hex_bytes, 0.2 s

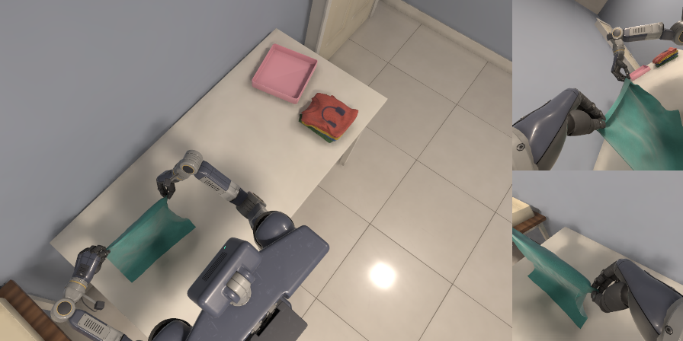R -311 1487 555, -4 89 -46, -85 20 48, 0, tips 15 42 122, 21 56 125, 4 54 125, -12 50 121, -28 53 109. L -510 1461 324, 17 79 59, -22 62 -75, 0, tips 16 -42 126, 22 -51 126, 4 -51 127, -12 -47 121, -28 -49 109. Base. Camera 1747, 2 91 41, 100 -2 0

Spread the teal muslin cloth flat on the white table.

800802805800800800FFF800800800800800800800800800800800800800800800800800800800800800FFF800800800800800800800800800800800800800800800800800800
